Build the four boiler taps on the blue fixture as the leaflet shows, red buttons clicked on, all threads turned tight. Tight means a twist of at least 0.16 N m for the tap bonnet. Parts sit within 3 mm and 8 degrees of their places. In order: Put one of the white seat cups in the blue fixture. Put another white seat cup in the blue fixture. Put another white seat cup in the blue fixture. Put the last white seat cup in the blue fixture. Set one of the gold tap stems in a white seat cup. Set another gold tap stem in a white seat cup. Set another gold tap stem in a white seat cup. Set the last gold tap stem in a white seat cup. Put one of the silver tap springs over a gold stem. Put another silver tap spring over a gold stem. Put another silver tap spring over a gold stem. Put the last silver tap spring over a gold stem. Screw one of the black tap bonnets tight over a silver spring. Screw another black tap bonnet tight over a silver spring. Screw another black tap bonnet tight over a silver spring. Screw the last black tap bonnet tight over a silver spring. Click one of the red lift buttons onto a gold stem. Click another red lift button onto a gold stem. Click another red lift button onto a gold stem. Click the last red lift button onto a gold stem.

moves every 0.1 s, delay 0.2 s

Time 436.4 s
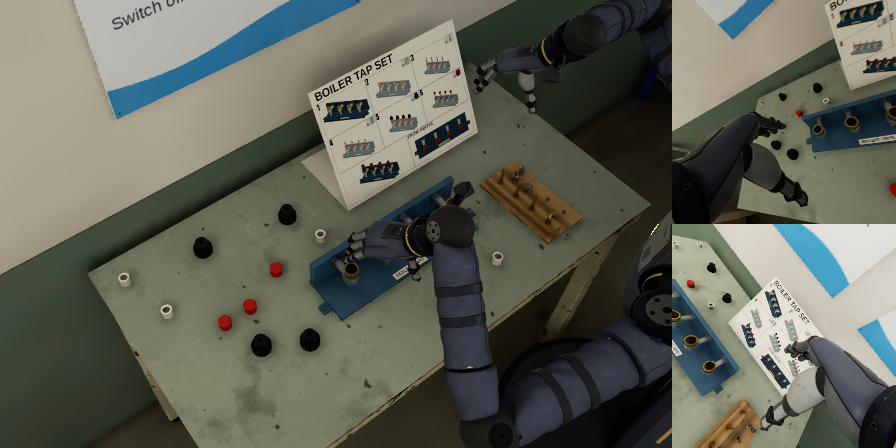C554 R588753509500600500414500551096t515488623i521606624m504606625r487607622l472604602e664731550 L525768421500600500586500449096t515512623i521394624m504394625r487393622l472396602e561764342

hold
B500500502
B500500508
B500500518
B500500527
L500500498 B500500535
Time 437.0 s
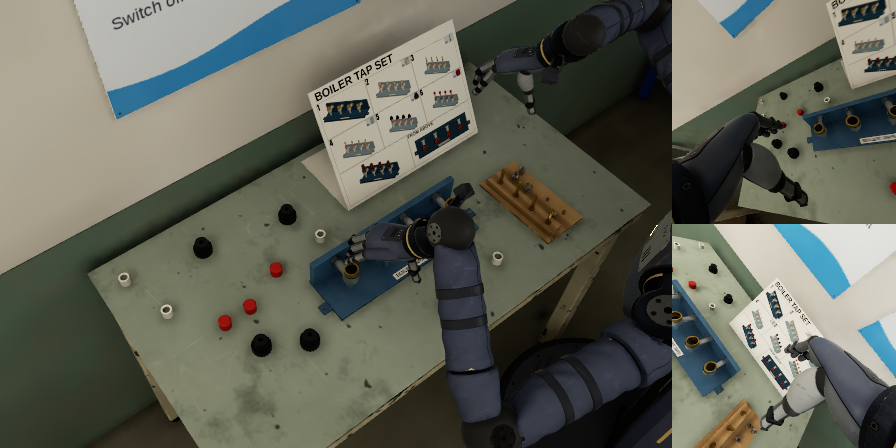C554 R587753508500600500413500550096t515488623i521606624m504606625r487607622l472604602e663731550 L525768419500600500587500450096t515512623i521394624m504394625r487393622l472396602e561764342

R499500498 L500500498 B500500543
B500500550
L500500499 B500500557
B500500563
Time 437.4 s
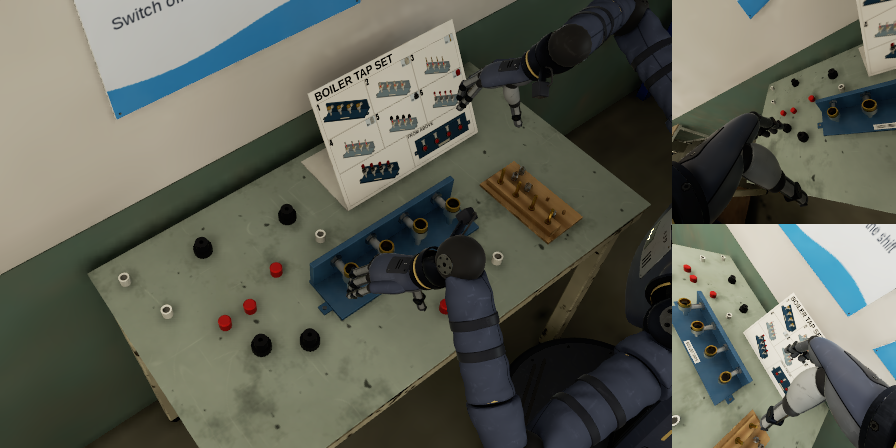C554 R577753497500600500408500540096t515488623i521606624m504606625r487607622l472604602e650731548 L526768401500600500592500460096t515512623i521394624m504394625r487393622l472396602e570764330

B500500569
B500500573
L501500499 B500500577
B500500580
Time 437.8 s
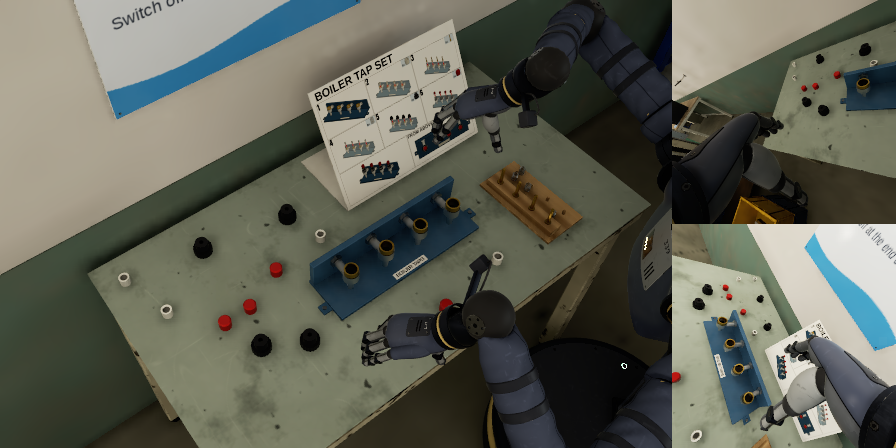C554 R564753476500600500402500522096t515488623i521606624m504606625r487607622l472604602e627730541 L532768373500600500598500479096t515512623i521394624m504394625r487393622l472396602e588764312

R500499499 B500500583
B500500584
B500500584
B500500583
